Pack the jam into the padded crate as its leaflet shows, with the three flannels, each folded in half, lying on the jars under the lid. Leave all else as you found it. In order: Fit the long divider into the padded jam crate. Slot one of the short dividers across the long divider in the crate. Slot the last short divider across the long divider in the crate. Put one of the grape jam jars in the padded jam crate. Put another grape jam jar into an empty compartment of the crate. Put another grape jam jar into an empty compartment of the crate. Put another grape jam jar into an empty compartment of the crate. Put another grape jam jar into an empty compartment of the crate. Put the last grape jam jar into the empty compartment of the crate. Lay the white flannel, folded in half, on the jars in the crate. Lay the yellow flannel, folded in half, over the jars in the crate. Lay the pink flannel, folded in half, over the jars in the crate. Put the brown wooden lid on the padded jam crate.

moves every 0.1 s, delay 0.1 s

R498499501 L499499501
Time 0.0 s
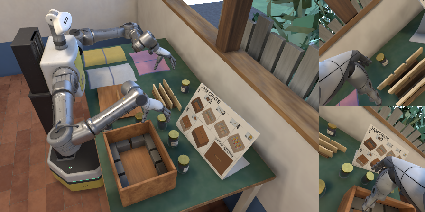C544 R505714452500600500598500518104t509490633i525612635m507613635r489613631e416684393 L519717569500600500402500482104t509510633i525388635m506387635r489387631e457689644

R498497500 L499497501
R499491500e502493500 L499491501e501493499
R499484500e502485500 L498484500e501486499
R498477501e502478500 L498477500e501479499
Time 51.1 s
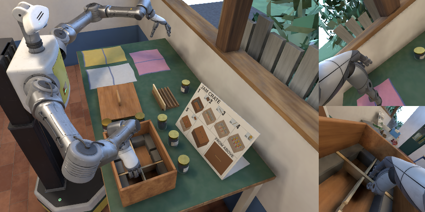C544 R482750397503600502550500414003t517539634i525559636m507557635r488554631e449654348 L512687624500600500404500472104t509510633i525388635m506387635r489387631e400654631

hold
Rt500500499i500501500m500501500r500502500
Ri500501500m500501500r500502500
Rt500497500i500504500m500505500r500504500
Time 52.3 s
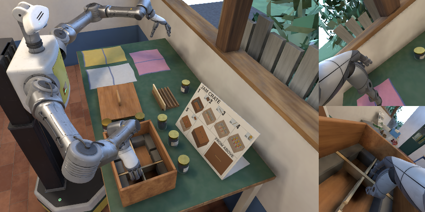C544 R482750397503600502550500414028t515528634i525573636m507572636r489573631e449654348 L512687624500600500404500472104t509510633i525388635m506387635r489387631e400654631

R499493500
R499485500
R499476500
R500469500
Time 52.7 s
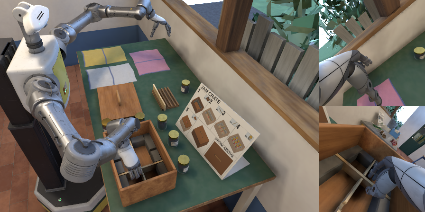C544 R482746397503600502550500414028t515528634i525573636m507572636r489573631e448653347 L512687624500600500404500472104t509510633i525388635m506387635r489387631e400654631

R500461500
R499456500
R499453500
R500453501
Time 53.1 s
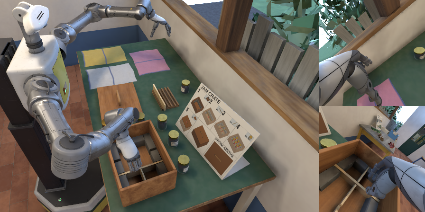C544 R482729397503600502550500414028t515528634i525573636m507572636r489573631e443644345 L512687624500600500404500472104t509510633i525388635m506387635r489387631e400654631

R500454504
R501457510499499501500
R504469522499494501500
R507483534500488500500e525497518
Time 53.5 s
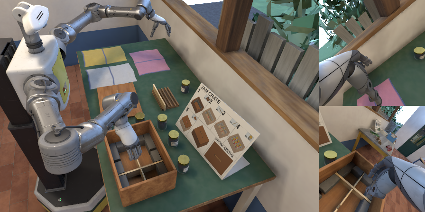C544 R482710400503600501551499414028t515528634i525573636m507572636r489573631e439636344 L511687624500600500404500472104t509510633i525388635m506387635r489387631e400654631

R509494541500486500500
R510499545500486500500
R509502546500486500500
R509503545500485500500
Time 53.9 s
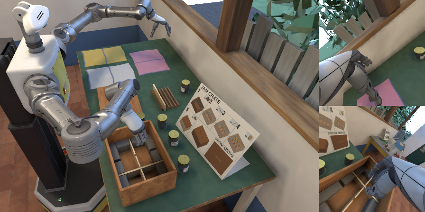C544 R487708418502600501567499426028t515528634i525573636m507572636r489573631e452636353 L512687624500600500404500472104t509510633i525388635m506387635r489387631e400654631

R509502545500485500500
R509502545500486500500
R509502545500486500500
R509502545501486500500
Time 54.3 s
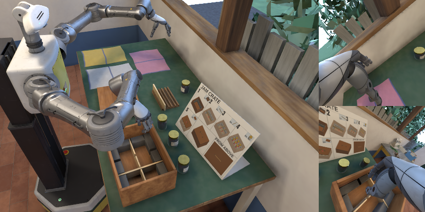C544 R491709437501600500581499442028t515528634i525573636m507572636r489573631e466640366 L512687624500600500404500472104t509510633i525388635m506387635r489387631e400653631

R509502545501486500500e521503534
R509502545501486500500
R509502545500486499500
R509502544500486499500
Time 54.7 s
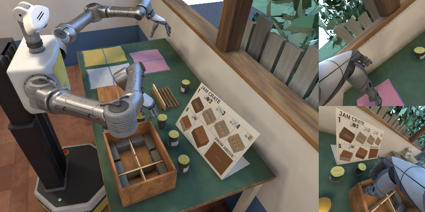C544 R496710457501600500592500460028t515528634i525573636m507572636r489573631e476641380 L512687624500600500404500472104t509510633i525388635m506387635r489387631e400654631

R509502544501486500500
R510502544501486500500
R510502544501486500500
R509502545501485500500
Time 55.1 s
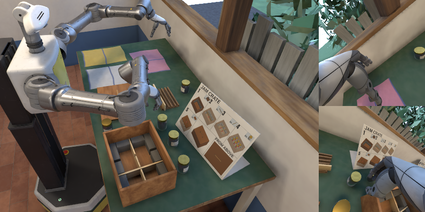C544 R500712476500600500598500480028t515528634i525573636m507572636r489573631e482643395 L512687624500600500404500472104t509510633i525388635m506387635r489387631e400654631

R509501545501485499500
R510501544501486499500
R510502544501486500500
R510502544501486500500
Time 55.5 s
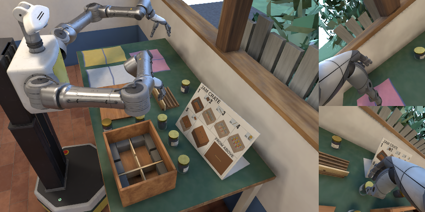C544 R505713495500600499600500500028t515528634i525573636m507572636r489573631e486645408 L512687624500600500404500472104t509510633i525388635m506387635r489387631e400654631

R510502544501486500500
R509502544501486499500
R509504543501485499500
R509507542501485500500
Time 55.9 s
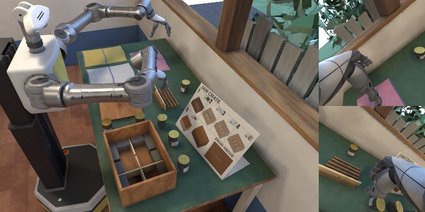C544 R509714515500600498598501521028t515528634i525573636m507572636r489573631e487647422 L512687624500600500404500472104t509510633i525388635m506387635r489387631e400654631

R509514537502486500500
R508522531502488500500
R506530521501493499500
R503536513
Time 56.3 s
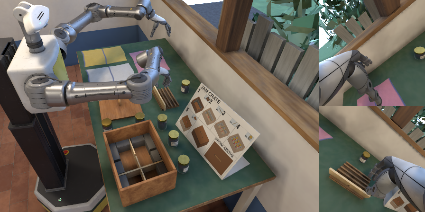C544 R513722530499600498592501539028t515528634i525573636m507572636r489573631e487652433 L512687624500600500404500472104t509510633i525388635m506387635r489387631e400654631

R501538506
R500536500
R500533497
R500529498
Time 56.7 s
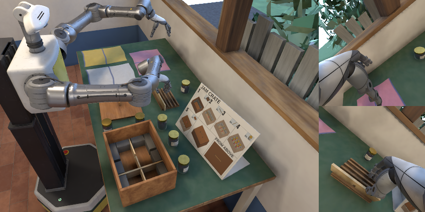C544 R514737533500600499592501540028t515528634i525573636m507572636r489573631e487661438 L512687624500600500404500472104t509510633i525388635m506387635r489387631e400654631

R499525498501500500500
R499521498
R499517499e497517502
R499513499
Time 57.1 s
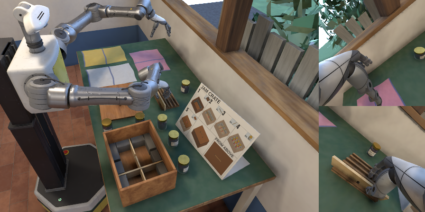C544 R514748533500600499592501540028t515528634i525573636m507572636r489573631e486668439 L512687624500600500404500472104t509510633i525388635m506387635r489387631e400654631

R499509498
R500505498
hold
hold
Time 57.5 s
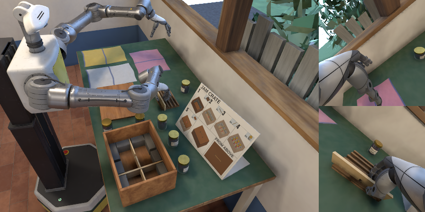C544 R514752533500600499592501540028t515528634i525573636m507572636r489573631e485672439 L512687624500600500404500472104t509510633i525388635m506387635r489387631e400653631

R499499499
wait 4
R499498498
hold
hold
hold
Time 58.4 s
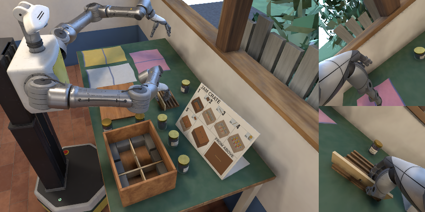C544 R514751533500600499592500540028t515528634i525573636m507572636r489573631e485672439 L512687624500600500404500472104t509510633i525388635m506387635r489387631e400653631

Rt501503500i500495499m500496499r500497500
Rt501505500i500494499m500494499r500496500
Ri500494500m500494500r500496500
Rt501504500i500496500m500495500r500496500
Rt500503500i500496500m500495500r500496500
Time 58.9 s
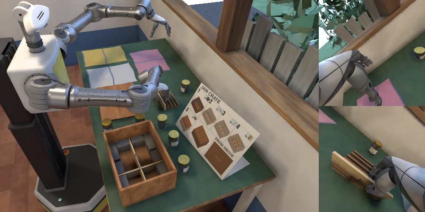C544 R514751533500600499592501540017t516533634i525567635m507567635r489569631e485672439 L512687624500600500404500472104t509510633i525388635m506387635r489387631e400653631

Rt500503500i500495500m500495500r500496500
Rt500503500i500496500m500495500r500496500
Rt501503500i499495500m500495500r500496500
Rt501504500i499495500m500495500r500496500
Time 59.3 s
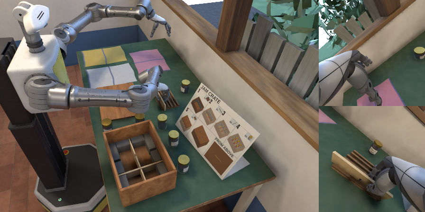C544 R514751533500600499592501540008t516536634i525561635m507560635r489564631e485672439 L512687624500600500404500472104t509510633i525388635m506387635r489387631e400653631

Ri500495500m500495500r500496500
Rt500503499i500498499m500499499r500495500
Rt501513496i499494497m499497498r500493500
Rt502523491i497489495m499495497
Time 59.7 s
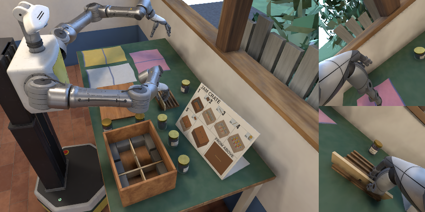C544 R514751533500600499592500540005t516537634i525559636m507558636r489558631e485672439 L512687624500600500404500472104t509510633i525388635m506387635r489387631e400653631

Rt503525490i497487494m499493496
R499499499t502525490i497486494m500492496r500496498
Rt502524490i498486494r500495498
Rt502524491
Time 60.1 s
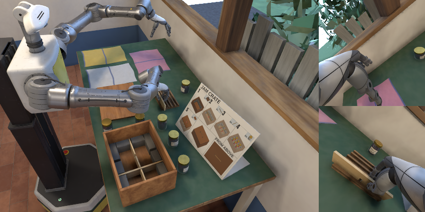C544 R514752533500600499592501540002t517539634i524558635m506557635r489556632e485672439 L512687624500600500404500472104t509510633i525388635m506387635r489387631e400653631

Rt502524491
Rt502524491r500495498
Rt502524491
Rt502524491m499493497
R499495499t502524490
R499489499t502524490
R499480499t502524490
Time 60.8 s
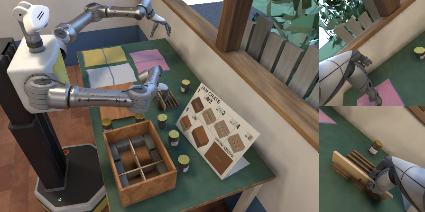C544 R514751533500600499592501540002t517539634i525558635m506557635r489556632e485672439 L512687624500600500404500472104t509510633i525388635m506387635r489387631e400653631

R499472499t502524490
R499465499t501524490
R499460499t501524490
R499457498t501524490
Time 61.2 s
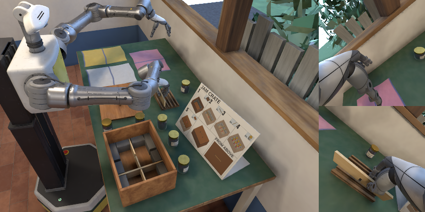C544 R514741533500600500592500540002t517539634i525558635m506557635r489555632e486665438 L512687624500600500404500472104t509510633i525388635m506387635r489387631e400653631

R497457496t501524490
R496458492t501524490
R495458488t501523490r500495498
R494459485t501523490
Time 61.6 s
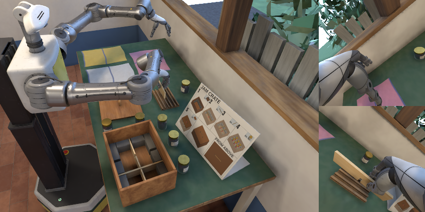C544 R513723531500600500592500540002t517539634i525558635m506557635r489555632e487654435 L512687624500600500404500472104t509510633i525388635m506387635r489387631e400653631

R492461482t501524491
R491466479500502500500t501524491
R491473474500506500500t501524491e499486481
R489482469500509501500t501524491e499491480
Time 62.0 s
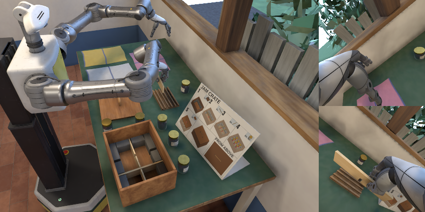C544 R510707524501600500592499539002t517539634i525558635m506557635r489555631e487644427 L512687624500600500404500472104t509510633i525388635m506387635r489387631e400653631

R488490465500512501500t501524490e499494480
R488495463500514500500t501524490
R488499462499515500500t500524490
R487501461499515500500t500524490
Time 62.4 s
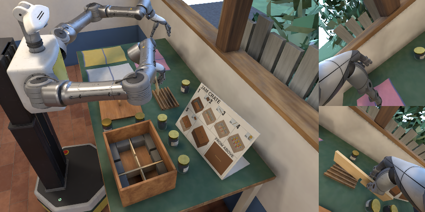C544 R506702511501600501597499524002t517539634i525558635m506557635r489555632e486640417 L512687624500600500404500472104t509510633i525388635m506387635r489387631e400653631

R487501460500515501500t500524491
R487501460500515501500t500524491
R487501460499515500500t500524490m500494497
R487501460499515500500t500524490
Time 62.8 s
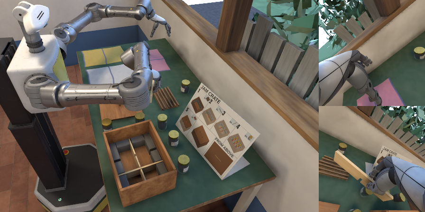C544 R500702495501600501600499502002t517539634i525558635m506557635r489555631e485638408 L512687624500600500404500472104t509510633i525388635m506387635r489387631e400653631

R487501461500516500500t500524490
R487501461500515500500t500524490
R487501460499515501500t500524490r500495497
R487501460499515501500t500524490
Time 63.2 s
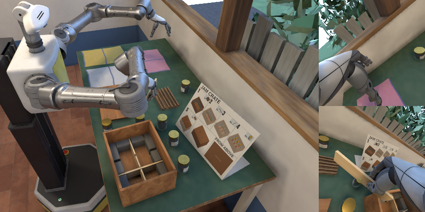C544 R495703479502600502598499481002t517539634i525558635m506557635r489555632e482637399 L512687624500600500404500472104t509510633i525388635m506387635r489387631e400653631

R487501460500515500500t500524490e491492479
R487501460500515500500t499524490r500496498e489486481
R487501461499515500500t499523490e489483482
R487501461499515501500t499524490e488485481
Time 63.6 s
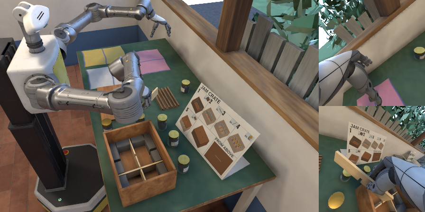C544 R490703463502600502592499460002t517539634i525558635m506557635r488554631e478634389 L512687624500600500404500472104t509510633i525388635m506387635r489387631e400654631

R487501461500515501500t499524490e487489479
R487501460500515500500t499524490e485487479
R487501460500515500500t499524490e484489478
R487501460500515500500t499524490e483494476
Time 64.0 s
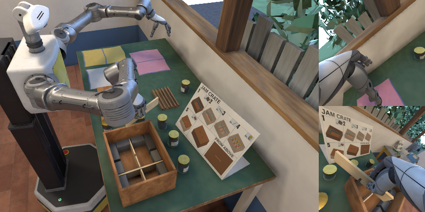C544 R484703447502600502581499442002t517539634i525558635m506557635r488555631e472628380 L512687624500600500404500472104t509510633i525388635m506387635r489387631e400654631

R487501460500516500500t499524490e483500474
R488500461500515500500t499523490
R488501462499514501500t499523490
R488502465499514501500t499523491i498487495
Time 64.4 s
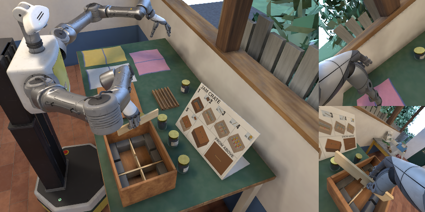C544 R479704431503600502567499426002t517539634i525558635m506557635r488555631e464626369 L512687624500600500404500472104t509510633i525388635m506387635r489387631e400654631

R489502469500513500500t498523491
R491505475500510500500t498523491
R494512483500506500500t498524491
R497517490500503500500t498524491
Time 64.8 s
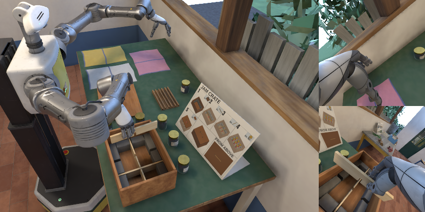C544 R474705418503600501552500415003t517539634i525558635m506557635r488555631e456627359 L512687624500600500404500472104t509510633i525388635m506387635r489387631e400654631

R499518496t498524491
R499515499t498524490
R499512499t498524490
R499507499t498524490i497487494
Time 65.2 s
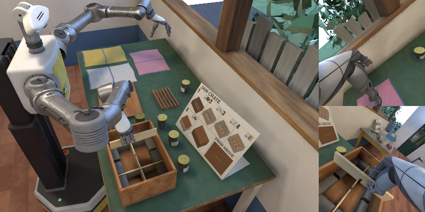C544 R474712415503600501550500413003t517539634i525558635m506557635r488555631e457631358 L512687624500600500404500472104t509510633i525388635m506387635r489387631e400654631

R498503500t498524490
Rt498524490
Rt498523490
Rt498523490
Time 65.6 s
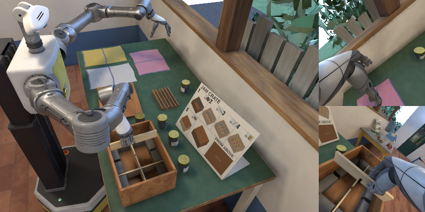C544 R474715415503600501550500414002t517539634i524558635m506557635r488554631e458633359 L512687624500600500404500472104t509510633i525388635m506387635r489387631e400654631

R500500499t498523491
R500503500499501499500t497523491
R500505500498501499500t497523491
R500505500t497523491
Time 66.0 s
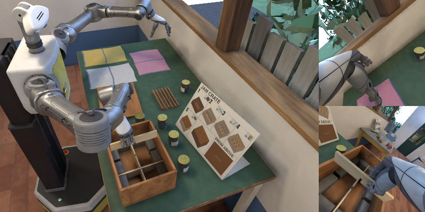C544 R474716415503600500550499413003t517539633i524558635m506557635r488554631e458633359 L511687624500600500404500472104t509510633i525388635m506387635r489387631e400654631

R500505500t497523491
R499505499t497523491
R499505499t497523491
R499505499t497523491
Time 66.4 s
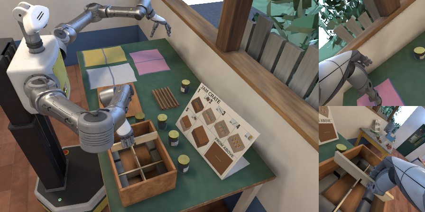C544 R474718416504600499550498413003t517539633i524558635m506557635r488554631e460635361 L512687624500600500404500472104t509510633i525388635m506387635r489387631e400654631

R499505499t497523491
R499505499t497523491e503501504
R499505500500500499500t497523491
R499505500t497523491
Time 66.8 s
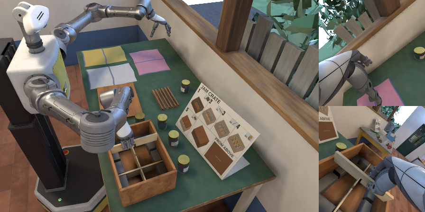C544 R474721415504600499549498413003t517539633i524558635m506557635r488554631e461636361 L512687624500600500404500472104t509510633i525388635m506387635r489387631e400654631

R499505499t496523491
R499505499t496523491
R499505500t496523491
R499505500t496523491
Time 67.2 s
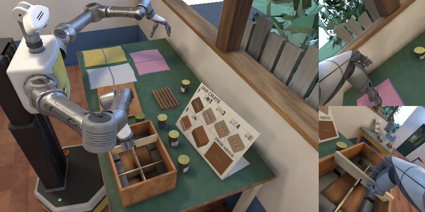C544 R474723415504600499549497413003t517539634i524558635m506557635r488554631e462637362 L512687624500600500404500472104t509510633i525388635m506387635r489387631e400654631

R499505499t496523491
R499505499t496523491
R499505499t496523491
R499505499t496523491
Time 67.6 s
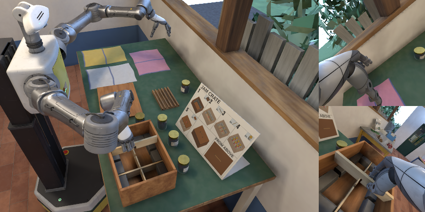C544 R474725415504600499549497413003t517539634i524558635m506557635r488554631e463639362 L512687624500600500404500472104t509510633i525388635m506387635r489387631e400654631

R499505500t496523491
R499505500t496523491
R499505499t495523491
R499505499t495523491
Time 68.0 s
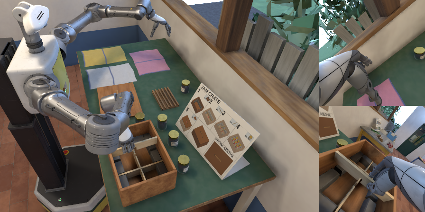C544 R474728416504600499549497413003t517539634i524558635m506557635r488554631e464641363 L512687624500600500404500472104t509510633i525388635m506387635r489387631e400654631

R499505499t495523491
R499505499t495523491
R499505499t495523491
R499505500t495523491
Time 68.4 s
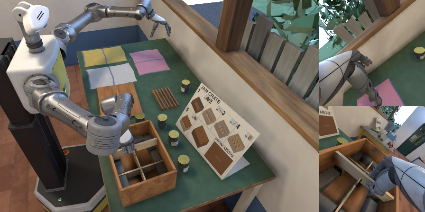C544 R474730415504600499549497413003t517539634i524558635m506557635r488554631e464642363 L512687624500600500404500472104t509510633i525388635m506387635r489387631e400654631

R499505500t495523491
R499505499t495523491
R500505499t495523491
R500505500t495523491m500495498
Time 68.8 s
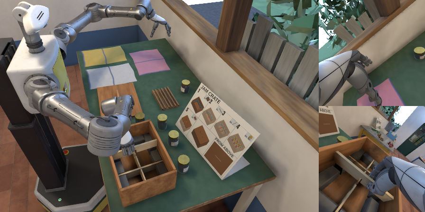C544 R474733415504600499549497413003t517539634i524558635m506557635r488554631e465644364 L512687624500600500404500472104t509510633i525388635m506387635r489387631e400654631

R499505500t494523491
R499505499t494523491
R499505499t494523491
R499505499t494523491
